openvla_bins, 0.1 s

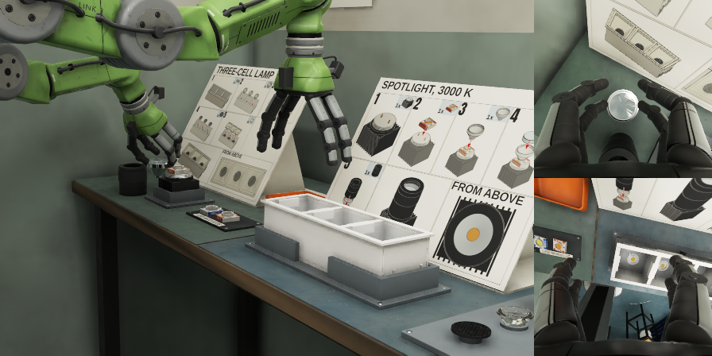R 58 -46 1185, 0 97 24, 73 17 -66, 126, tips 18 -74 147, 18 74 147, -18 74 147, -18 -74 147. L -237 -48 1655, 25 70 67, 88 13 -46, 40, tips 19 28 147, 18 -28 146, -18 -30 147, -18 30 147. Camera 346, 1 -98 -20

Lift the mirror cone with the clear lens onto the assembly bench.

128 128 128 128 128 128 255 128 128 128 128 128 128 128 128 128 128 128 128 128 130 129 129 128 128 81 128 128 128 128 128 128 128 128 128 128 127 128
